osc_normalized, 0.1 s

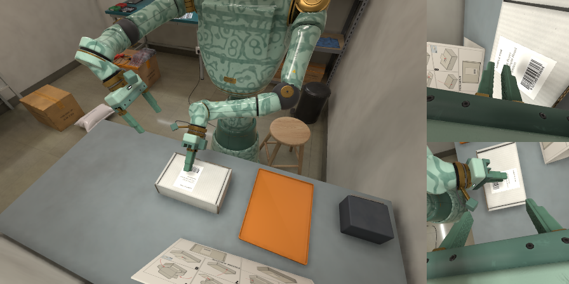R 570 -95 1116, -5 47 -88, 100 10 0, 88. L 575 21 924, 76 9 -65, -64 -6 -76, 13. Base. Camera 896 297 1534, -58 -30 -75, -44 90 -3

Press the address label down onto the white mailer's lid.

[0.000, 0.000, 0.000, 0.000, 0.000, 0.000, -0.60, 0.034, 0.006, -0.053, -0.003, 0.021, 0.006, 1.00, 0.000, 0.000, 0.000]
